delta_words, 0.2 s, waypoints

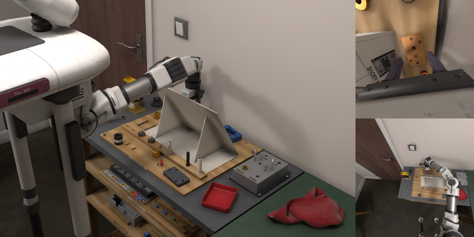R 68 959 1738, 0 100 0, 64 0 77, 64. Base. Camera 1018, 0 50 87, 100 0 0

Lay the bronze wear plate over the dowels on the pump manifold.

R down 23 tipaway 0 B500500500
